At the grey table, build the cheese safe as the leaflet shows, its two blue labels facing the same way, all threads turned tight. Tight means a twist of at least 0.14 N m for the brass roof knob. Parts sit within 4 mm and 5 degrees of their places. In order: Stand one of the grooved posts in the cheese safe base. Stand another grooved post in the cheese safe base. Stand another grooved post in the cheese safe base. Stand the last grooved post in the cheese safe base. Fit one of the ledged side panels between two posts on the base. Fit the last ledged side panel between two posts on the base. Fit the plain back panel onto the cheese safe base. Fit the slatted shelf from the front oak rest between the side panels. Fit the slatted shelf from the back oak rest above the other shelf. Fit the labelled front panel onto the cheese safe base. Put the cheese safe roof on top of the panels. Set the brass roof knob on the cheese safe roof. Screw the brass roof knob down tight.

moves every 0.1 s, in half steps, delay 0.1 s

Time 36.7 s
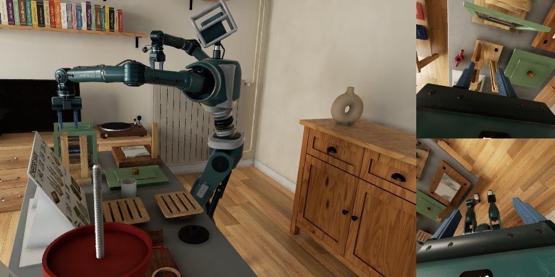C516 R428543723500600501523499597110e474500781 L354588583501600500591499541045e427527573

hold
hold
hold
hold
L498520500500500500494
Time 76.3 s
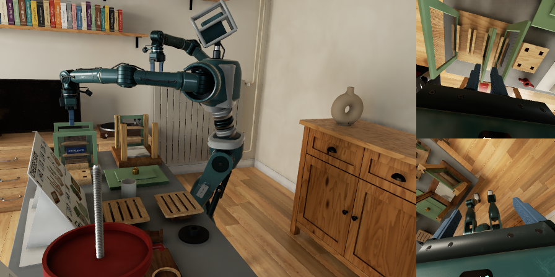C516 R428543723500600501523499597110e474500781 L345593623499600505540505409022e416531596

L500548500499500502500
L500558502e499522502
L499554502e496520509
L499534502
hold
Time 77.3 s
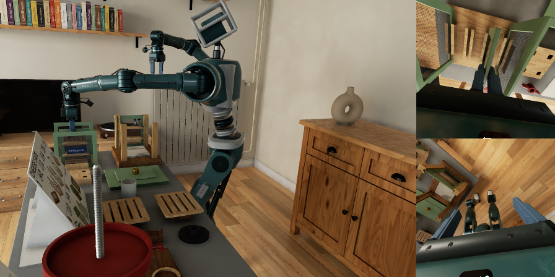C516 R428543723500600501523499597110e474500781 L345605623498600504540505409007e416536597

hold
hold
L501476498
L501450498
L501428498500498500500
L504422499500496500500
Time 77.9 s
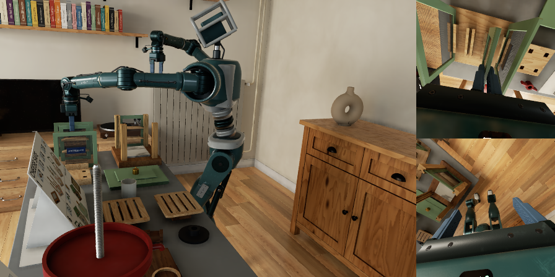C516 R428543723500600501523499597110e474500781 L345597623498600504541505409007e416532596

L506408500500492500500e508450490
L511396501500488500500
L517388504501482498500
L524392504501476498500
L528410505500468498500
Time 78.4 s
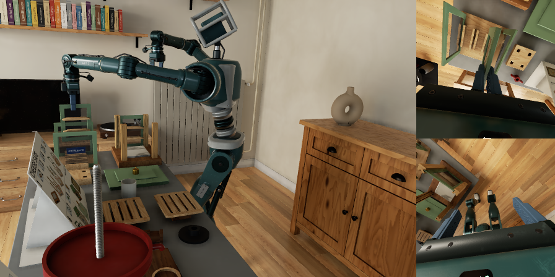C516 R428543723500600501523499597110e474500781 L349570624498600505552505415007e419519593

L533430506500464498500e518458481
L534448506501462498500
L534458506501460498500
L534472506501460498500
L533480508500462498500
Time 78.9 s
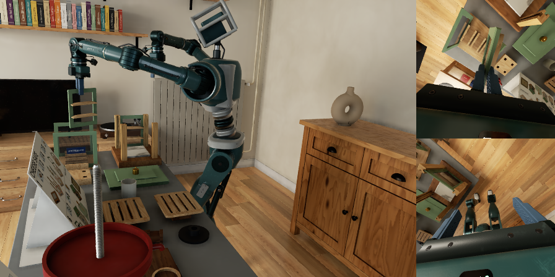C516 R428543723500600501523499597110e474500781 L357556625498600504578504438007e423512587

L533488508500462498500
L534492506501460498500
L534492506501460498500e517486479
L534492506501462498500
L533492508500462498500
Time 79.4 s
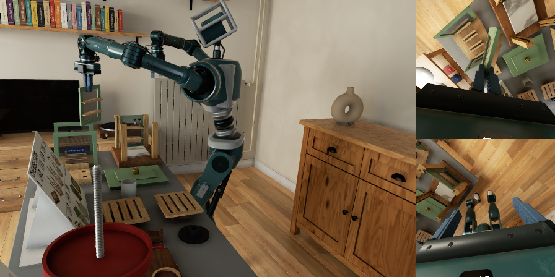C516 R428543723500600501523499597110e474500781 L366554627498600503595503469007e427509581

L533492506500462498500
L533490506500462498500
L534492506501460498500
L534492506501460498500
L534492506500462500500e515486486
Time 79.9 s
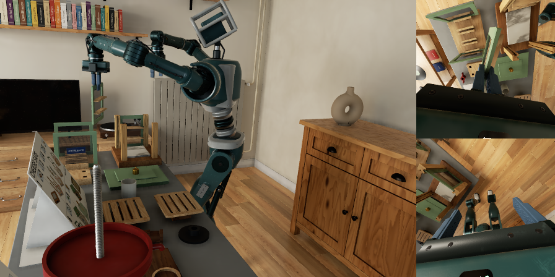C516 R428543723500600501523499597110e474500781 L375552629499600503600501504007e430507577

L534492506500462500500e515486488
L534492506500460498500e514488488
L533492506501460498500e512492489
L533492506501462498500e514490488
L532492504500462498500
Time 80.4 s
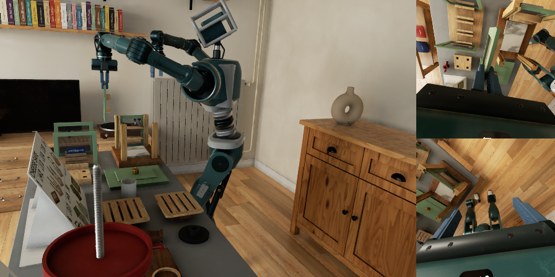C516 R428543723500600501523499597110e474500781 L385550630499600502591500542007e434504574

L534492506500462498500
L534494506500462500500
L533496506500460500500
L532496504501460498500
L534498506501462498500
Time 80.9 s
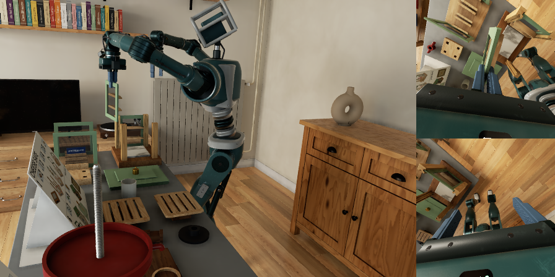C516 R428543723500600501523499597110e474500781 L393548632499600501573500569007e437503571

L534500506500462498500
L534500506500462498500e513488495
L534500506500460500500
L533500506500460500500
L532500504500462498500
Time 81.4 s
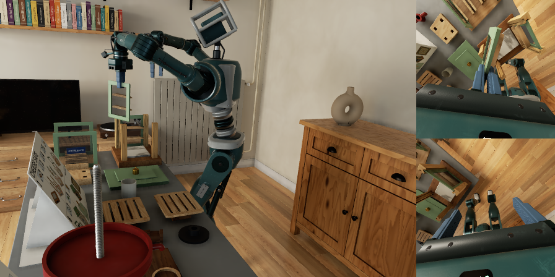C516 R428543723500600501523499597110e474500781 L402548633499600500544500590007e440501569

L532498504501462498500
L534500506500462500500
L534500506500460500500e513488495
L534500506500460498500e514486497
L534498506500462498500
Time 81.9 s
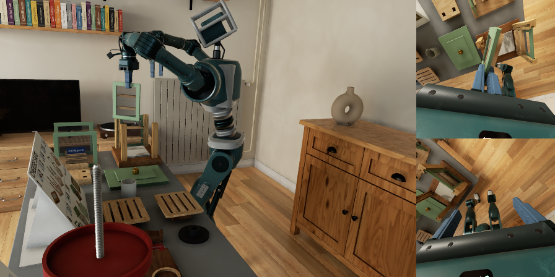C516 R428543723500600501523499597110e474500781 L410548635500600500510500599007e443498567

L534500506500462500500
L534498506500462500500
L534500506500462500500
L534500506500462500500
L532500504500462500500
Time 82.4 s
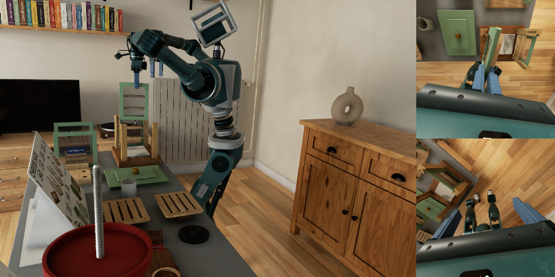C516 R428543723500600501523499597110e474500781 L420548636500600500475500597007e446496567

L528500505502466500500e514486499
L517500504501478498500
hold
L500500500500500500500
hold
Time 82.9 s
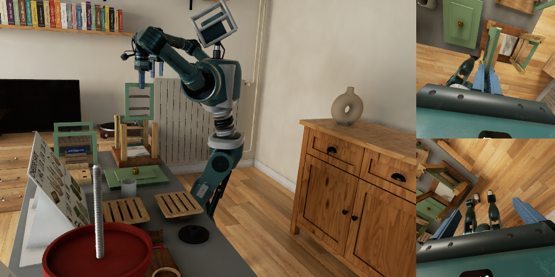C516 R428543723500600501523499597110e474500781 L423549637501600500460500592007e448494566

hold
L500508500
L500518500
L501522498
L501520498
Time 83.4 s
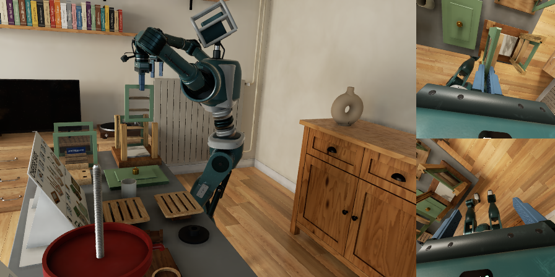C516 R428543723500600501523499597110e474500781 L424552637500600500460500592007e447496566

L500520500
L498518500
L500512500
hold
hold
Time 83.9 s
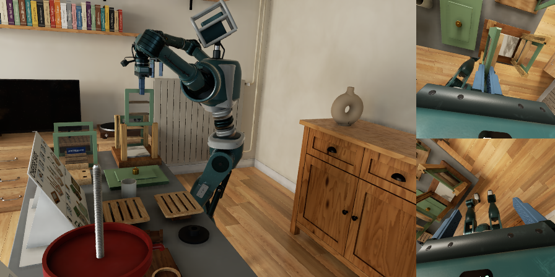C516 R428543723500600501523499597110e474500781 L424555637500600500460500592007e446497566

hold
L498530500
L498562500
L500580500
L500582500e475538498
L500584500
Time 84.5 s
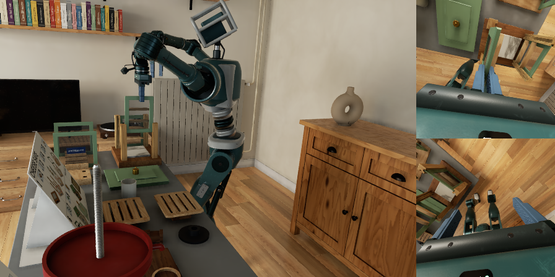C516 R428543723500600501523499597110e474500781 L423568637500600500460500592007e442503566

L500584500e473544501
L500580500e473548501
L500574500
L500562500e482540501
L500550500e486536501
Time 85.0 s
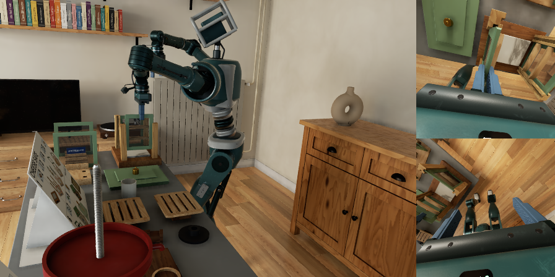C516 R428543723500600501523499597110e474500781 L423589637500600500460500592007e435514566

L500540500e490528501
L500532500
L500518500
hold
hold
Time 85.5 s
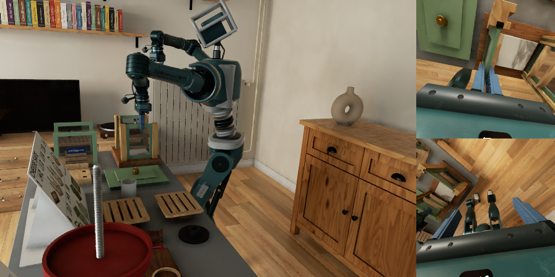C516 R428543723500600501523499597110e474500781 L423597637500600500460500592007e434518567

L500502500500500500511
hold
hold
hold
hold
hold
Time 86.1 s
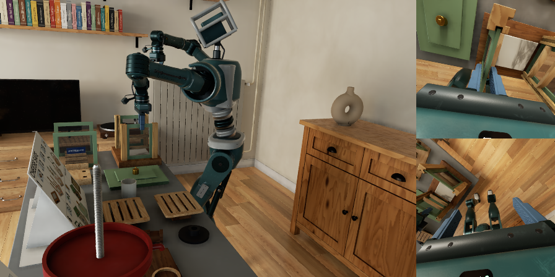C516 R428543723500600501523499597110e474500781 L423598637500600500460500592018e433518567

L500470500500500500510
L496440501500500500518
L473434507499500502500
L445450512497500505500
L417476521496500507500e476478537
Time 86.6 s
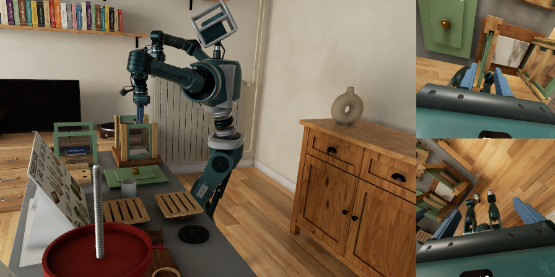C516 R428543723500600501523499597110e474500781 L418586638499600499460500592036e434514567

L399498526496500509500e467486548
L393510527496500509500e462494555
L391512526496500509500e464502554
L389512526497500511500e465506558
L388510528497500511500e466510560
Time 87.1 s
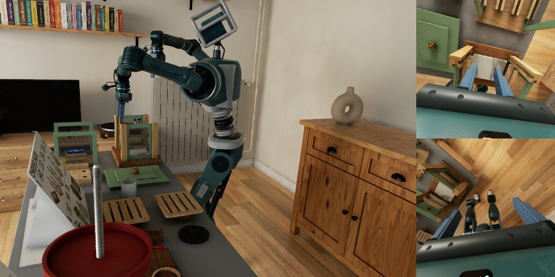C516 R428543723500600501523499597110e474500781 L390587645491600496460500591036e425513582

L389510528497502511500e467512564
L389512528497502511500e468518568
L389512526495500512500e473518571
L389510526495500514500
L389510528497500513500
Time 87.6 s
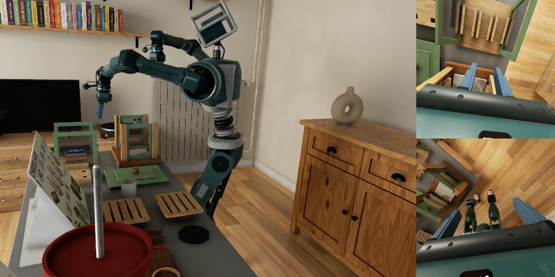C516 R428543723500600501523499597110e474500781 L362590652483598492460500592036e417517600

L389512528497500511500
L399510526497500511500
L410508521496500509500
L441504513498500507500
L477504506
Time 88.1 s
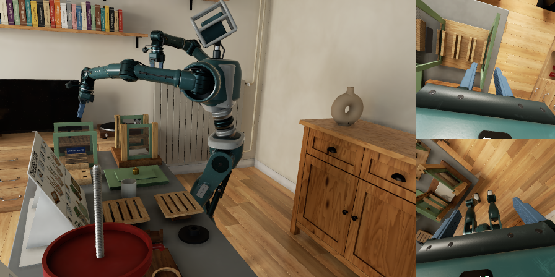C516 R428543723500600501523499597110e474500781 L338592658477597489460500591036e414529623

hold
hold
L498500499499500502486
hold
L500500500500500500500
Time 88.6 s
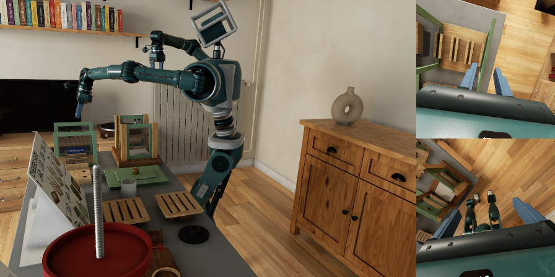C516 R428543723500600501523499597110e474500781 L338592658475596489460500592026e414529623

hold
L500502500
L500516498
L499532496
L499544496
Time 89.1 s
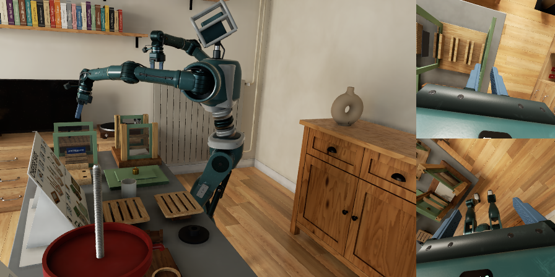C516 R428543723500600501523499597110e474500781 L338595657475596489460500592022e414531623

L500544498e501518504
L500542500e501518506
L500538500e500518506
L500526500
hold
